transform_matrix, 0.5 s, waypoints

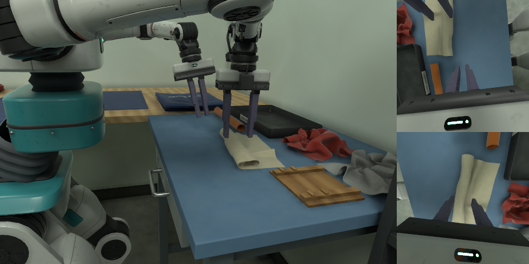R 477 -115 871, 0 0 -100, 98 -19 0, 54. L 437 68 882, 16 -25 -96, -98 5 -18, 17. Base. Camera 163 -715 1087, 30 90 -31, 95 -31 3
right matrix: 0.190 0.982 0.000 0.477 0.982 -0.190 0.003 -0.115 0.003 -0.001 -1.000 0.871; gripper: 0.054
left matrix: -0.092 -0.983 0.159 0.437 -0.968 0.051 -0.247 0.068 0.234 -0.177 -0.956 0.882; gripper: 0.017
base: 0.000 0.000 0.000

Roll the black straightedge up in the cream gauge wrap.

right matrix: 0.190 0.982 -0.001 0.476 0.982 -0.190 0.002 -0.114 0.001 -0.002 -1.000 0.850
left matrix: -0.106 -0.970 0.219 0.424 -0.971 0.054 -0.234 0.074 0.215 -0.237 -0.947 0.881; gripper: 0.020
